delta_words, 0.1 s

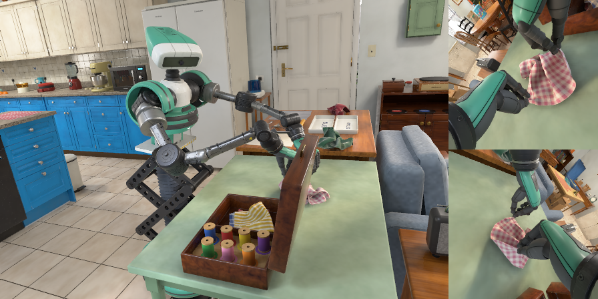R 191 477 1052, 0 100 0, 91 0 40, 0, tips 14 41 126, 21 50 125, 4 47 126, -13 47 122, -27 49 109. L 277 512 1147, -1 100 0, -46 -1 89, 0, tips 13 -39 124, 23 -51 126, 4 -53 125, -13 -54 122, -28 -56 109. Base. Camera 564, -3 32 95, 100 9 0

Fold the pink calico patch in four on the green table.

R right 0t502517494i499493497m500497498r500500500l499500500 L down 5 near 8 cw 3 open 36t501521500i501477500m500482500r500483500l500484500 B500500500
